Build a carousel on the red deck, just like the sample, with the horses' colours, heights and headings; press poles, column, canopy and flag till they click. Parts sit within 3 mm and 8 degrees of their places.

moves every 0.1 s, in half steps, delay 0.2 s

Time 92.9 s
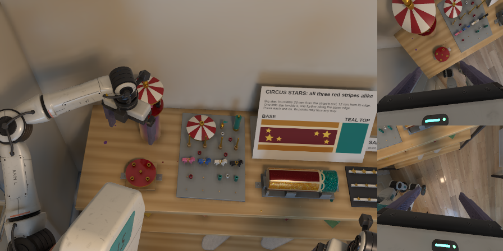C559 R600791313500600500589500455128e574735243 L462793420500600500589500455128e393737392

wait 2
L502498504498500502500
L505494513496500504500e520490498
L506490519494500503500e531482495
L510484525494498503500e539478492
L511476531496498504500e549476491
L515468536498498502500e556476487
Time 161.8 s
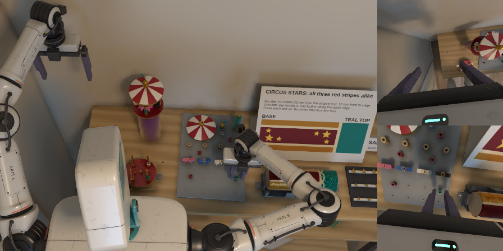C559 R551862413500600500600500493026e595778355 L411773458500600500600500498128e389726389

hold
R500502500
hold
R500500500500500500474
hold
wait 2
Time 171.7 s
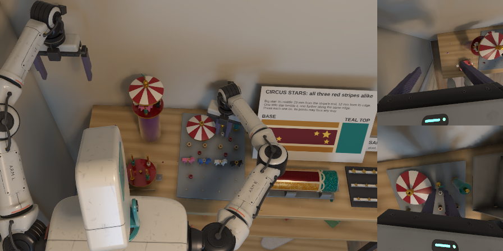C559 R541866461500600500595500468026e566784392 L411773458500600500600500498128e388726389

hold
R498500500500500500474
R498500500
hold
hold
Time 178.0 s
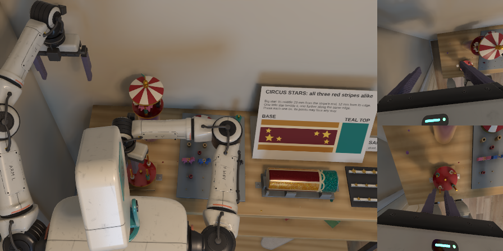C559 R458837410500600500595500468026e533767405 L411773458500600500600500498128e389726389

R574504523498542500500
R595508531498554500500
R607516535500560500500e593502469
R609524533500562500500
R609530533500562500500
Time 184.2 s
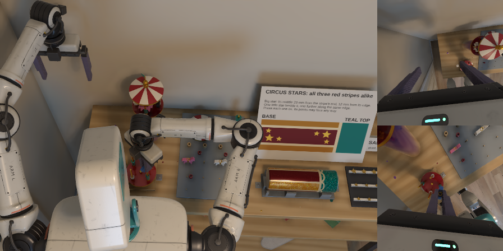C559 R471835410500600500569500428012e546765402 L411773458500600500600500498128e388726389

R500532500500500500500
R500538500
R500544500
R500544500
R500534500
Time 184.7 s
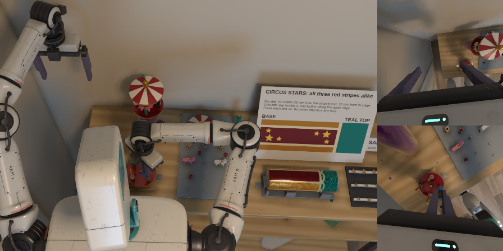C559 R471845410500600500570500428012e545770402 L411773458500600500600500498128e388725389

R500522500500500500510
R500510500500500500508
R500504500
hold
hold
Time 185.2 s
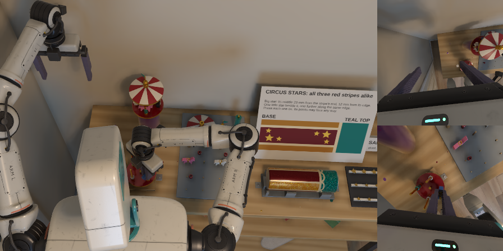C559 R471850410500600500570500428020e545773402 L411773458500600500600500498128e388725389

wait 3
R500492500
R500482500
R500460500
R500444500500500500506
R500444500
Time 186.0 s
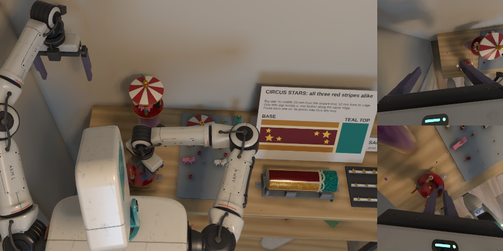C559 R471846410500600500570500428020e545771402 L411773458500600500600500498128e388725389

R502456500
R514476503500504500500
R529492509500508500500
R559504514500516500500
R585510518500522500500e571502469
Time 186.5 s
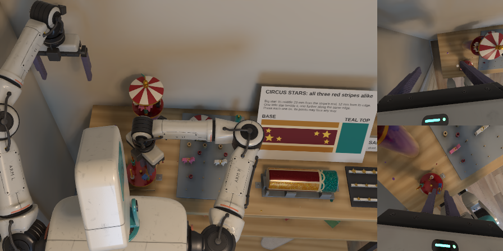C559 R474836411500600500568500426026e549766401 L411773458500600500600500498128e388725389

R598516522500526500500e585504458
R602520524500528500500
R604524524498530500500
R606524524498528498500
R606522524500528498500
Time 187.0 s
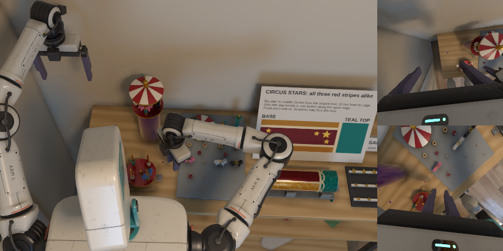C559 R500840416499600500548501412026e570769389 L411773458500600500600500498128e388726389

R604522524500528498500
R604522524500528498500
R604522526500528500500e543504446
R606522526500530500500
R604522524500528498500
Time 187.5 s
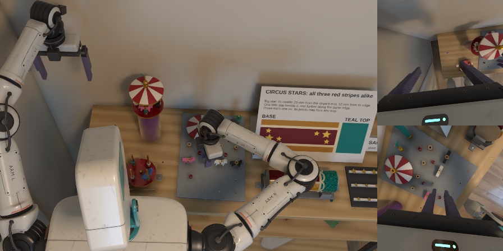C559 R529847423499600500523500403026e585772374 L411773458500600500600500498128e388726389

R592524521500524498500
R577524518500522498500
R549520511500514498500
R523516506502506498500
R510512503
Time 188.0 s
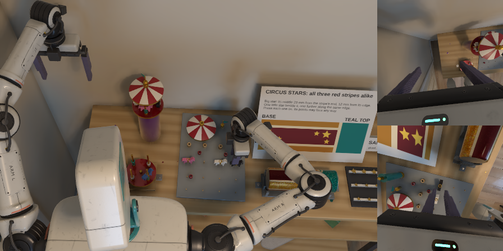C559 R551853428500600500502500400026e591775365 L411773458500600500600500498128e389726389

R502506500500500500500
hold
hold
hold
R500500502500510500500
R500502502500520500500
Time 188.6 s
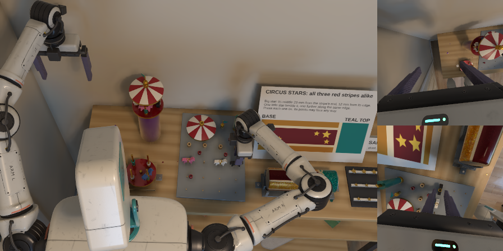C559 R552854428500600500501500400026e591775365 L411773458500600500600500498128e389726389

R498510500500528500500
R498520498500532500500
R500534498500522500500
R500542500
R500534500
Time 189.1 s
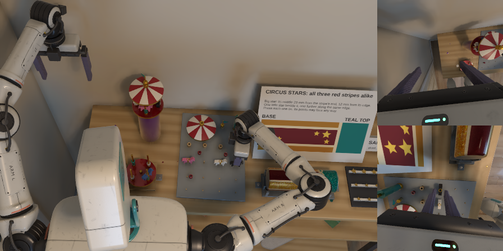C559 R552858428500600500479500402026e591777365 L411773458500600500600500498128e389726389

R500520500
hold
R500502500
R500500500500500500474
hold
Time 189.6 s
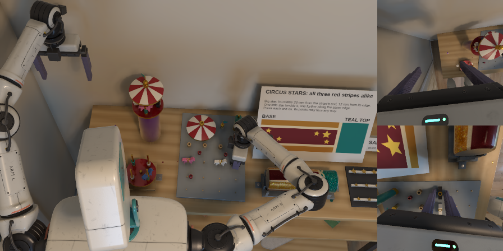C559 R552864428500600500478500402026e590778366 L411773458500600500600500498128e389726389

hold
hold
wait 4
R500494500
R500484500
R500460500e505482494
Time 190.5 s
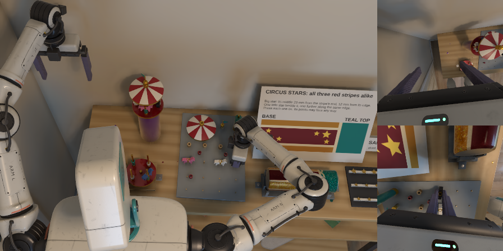C559 R552864428500600500478500402012e590778366 L411773458500600500600500498128e389726389

R498438500e507476495
R486420497500502500500e500472498
R467414493500506500500
R437412488500512500500
R411420483498516500500
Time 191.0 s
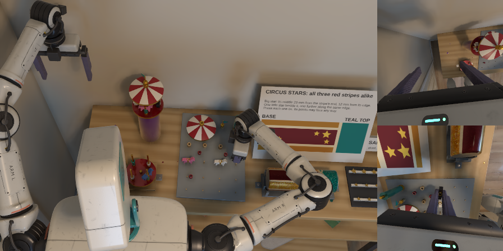C559 R550848428500600501477501403012e591772365 L411773458500600500600500498128e388726389

R395442480498518500500
R388464479498518500500
R386484479500520500500e452478558
R388496479500520502500
R388500479500520502500
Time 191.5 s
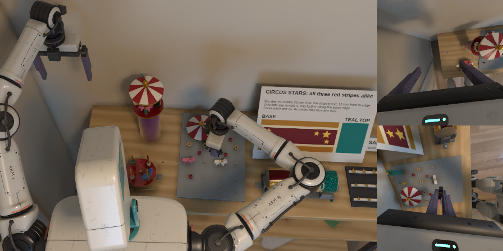C559 R524832423501600500462500408012e581766378 L411773458500600500600500498128e389726389

R386500477500520502500
R386500477500520502500
R388502479500520502500
R388502479500520502500
R388500479500520502500e403488543
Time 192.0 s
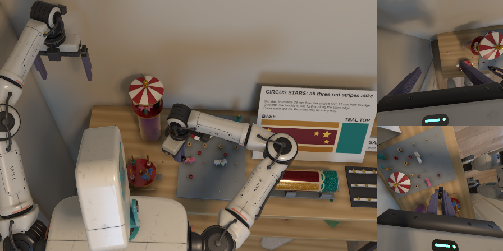C559 R493832417501600500445500417012e561763394 L411773458500600500600500498128e389726389

R388500479502518502500e402484535
R395500480502518500500
R415500484500514502500
R439500488500510502500
R469502493
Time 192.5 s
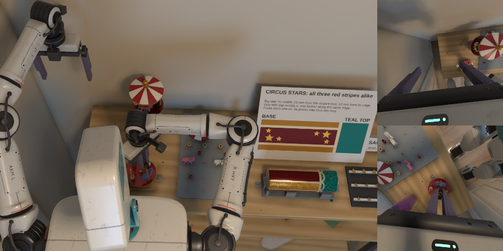C559 R463832411501600500431501428012e535761403 L411773458500600500600500498128e388725389

R490500499
R500500502
hold
R500500500500502500500
hold
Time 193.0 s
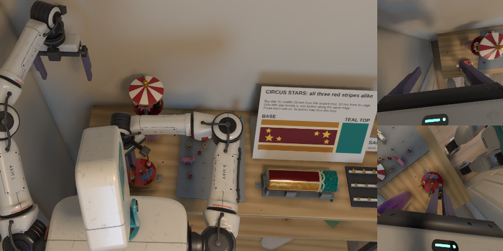C559 R457832410500600500429500430012e532761404 L411773458500600500600500498128e388725389

hold
R502510498
R502520498
R502526498
R500524500
